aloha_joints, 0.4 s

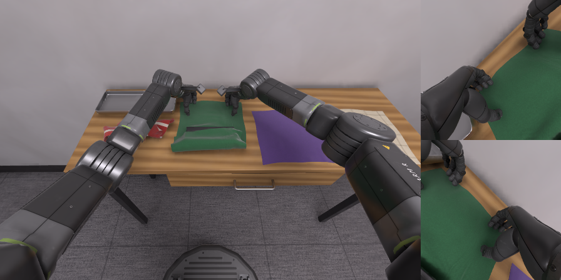R joints 73 17 -79 54 57 -47 29, 675 -87 835, 1 6 -100, 97 25 2, 45, tips 15 18 124, 21 78 125, 4 80 125, -13 79 122, -28 81 109. L joints 58 5 -34 50 27 -59 10, 685 83 835, 1 -6 -100, -97 23 -3, 58, tips 14 -10 124, 21 -83 125, 4 -83 125, -12 -84 121, -28 -86 110. Torso joints 294. Base. Head 0 50. Camera 87 0 1378, 61 0 -79, 0 -100 0
[1.009, 0.081, -0.595, 0.870, 0.470, -1.038, 0.182, 0.60, 0.014, -0.010, 0.124, 0.021, -0.083, 0.125, 0.004, -0.083, 0.125, -0.012, -0.084, 0.121, -0.028, -0.086, 0.110, 1.267, 0.294, -1.375, 0.934, 0.998, -0.819, 0.508, 0.47, 0.015, 0.018, 0.124, 0.021, 0.078, 0.125, 0.004, 0.080, 0.125, -0.013, 0.079, 0.122, -0.028, 0.081, 0.109, 0.294, 0.000, 0.000, 0.000, 0.000, 0.872]

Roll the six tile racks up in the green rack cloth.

[0.997, 0.083, -0.597, 0.875, 0.465, -1.026, 0.187, 0.61, 0.017, -0.010, 0.124, 0.021, -0.083, 0.125, 0.004, -0.083, 0.125, -0.012, -0.084, 0.121, -0.027, -0.086, 0.109, 1.257, 0.297, -1.378, 0.936, 0.985, -0.803, 0.517, 0.65, 0.015, 0.005, 0.124, 0.021, 0.083, 0.125, 0.004, 0.083, 0.125, -0.013, 0.084, 0.122, -0.028, 0.086, 0.109, 0.294, 0.000, 0.000, 0.000, 0.001, 0.872]
